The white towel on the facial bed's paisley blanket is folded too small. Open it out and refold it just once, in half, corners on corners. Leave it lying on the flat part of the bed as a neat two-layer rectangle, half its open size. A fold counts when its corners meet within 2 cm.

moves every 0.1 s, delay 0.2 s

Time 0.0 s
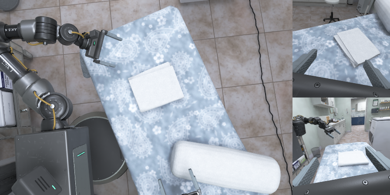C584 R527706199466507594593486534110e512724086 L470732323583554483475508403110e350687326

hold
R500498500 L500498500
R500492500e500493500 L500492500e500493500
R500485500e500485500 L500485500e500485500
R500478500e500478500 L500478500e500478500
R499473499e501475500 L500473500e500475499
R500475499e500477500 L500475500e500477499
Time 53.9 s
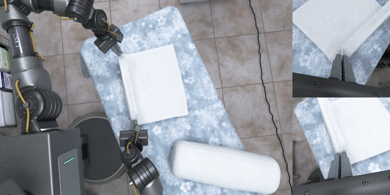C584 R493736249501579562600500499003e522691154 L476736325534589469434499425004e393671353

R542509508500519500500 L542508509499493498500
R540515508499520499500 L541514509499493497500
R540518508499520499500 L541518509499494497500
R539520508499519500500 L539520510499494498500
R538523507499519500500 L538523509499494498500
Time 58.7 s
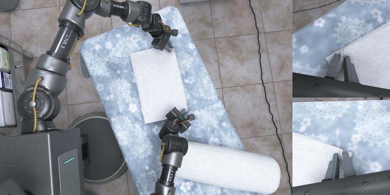C584 R550769260545580540566500425025e513702169 L533769339548584473452500412028e446677351

R500493500 L499493499
R500490500 L500489499
R500484501 L500483500
R499472501 L499472502500498500500
R497461501501498499500 L497461504500497500500
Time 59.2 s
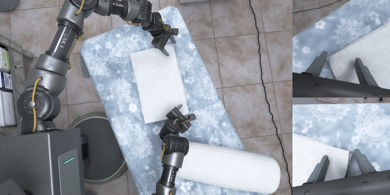C584 R550763260545580540566500425060e514700169 L533763339548584474452500412065e445675352

R494455497502497498500 L492455508500496500500
R491455492502496497500 L487455513500495500500
R486458485502494498500 L481459519500493499500
R481461479503492498500 L477461523500492498500
R478462474504491497500 L473462526499491498500
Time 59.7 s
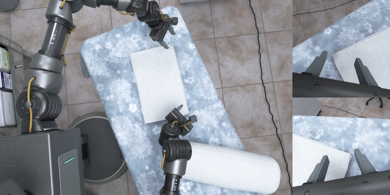C584 R546744257545577545571500429060e519691163 L528744345551583478460500409065e433669355

R475463471504490497500 L472462526499491499500
R475463469504490497500e511481464 L471461527499490499500
R475463469503490498500e511470465 L473463526499491498500
R474464470503490498500e510460464 L478470521500493499500
R474465471503491498500e508463466 L483478516500495499500
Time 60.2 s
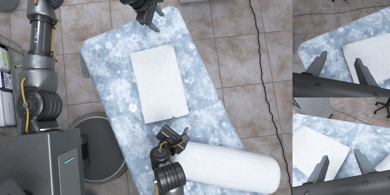C584 R534724243541571558581500442060e525682145 L514725358556581485475500403065e414668356

R479472476503492498500e504474471 L492488508500497500500
R485480482502494499500e502485479 L497497503
R492488490e500491489
hold
hold
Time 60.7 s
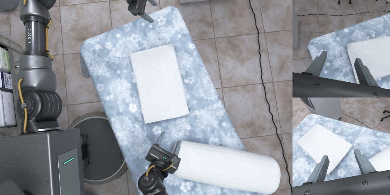C584 R525711232536567565587500452060e527670133 L509719362557581488480500402065e410668356

hold
hold
L504506495500495500460
L508514490500490500460
L511523485500486501460
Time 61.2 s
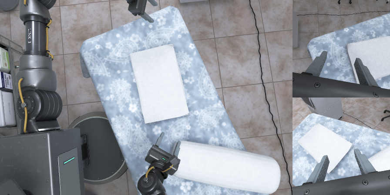C584 R525711232536567565588500452060e527670133 L510720362558581489482500402065e410668356

L513528483499484501460
L515530481499482501466
L515530481500481502500
L515530481500481502500
L515530481500482501500
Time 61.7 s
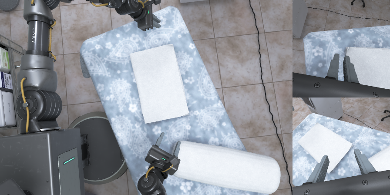C584 R525711232536567565588500452060e527670133 L517734354556582505511499401003e417668356

Re501500500 L515531481500482501500e539499497
L515530482500482501500
L516529482500481501500
L514530481499481502500
L514530482499481502500
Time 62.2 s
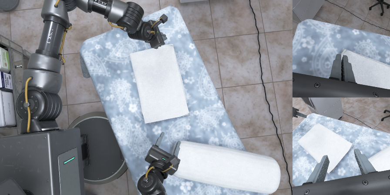C584 R525711232536567565588500452060e527670133 L525749344550584523542499409003e437668354

L512529486500483501500
L510531491500489501500
L507531496
L506525502500499500500
L505516507
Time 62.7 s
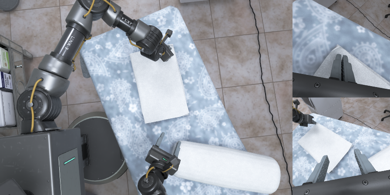C584 R525711232536567565588500452060e527670133 L531765338541585533562500422003e457674347

L506508510
L506503511
L507501512e502496500
L507501512e503496499
L506501510e502499499
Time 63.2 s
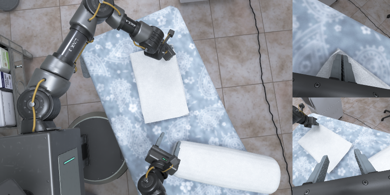C584 R525711232536567565588500452060e527670133 L534770343542585533562500422003e459676347

L503502507e500501500
L502503505e500502500
L501502503e500501500
Le500501500
L500499501
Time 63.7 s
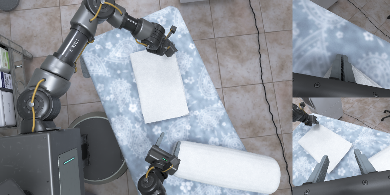C584 R525711232536567565588500452060e527670133 L536771347542585533562500422003e459676346

L500496501
L500492501
L497482502
L493471504
L489460507
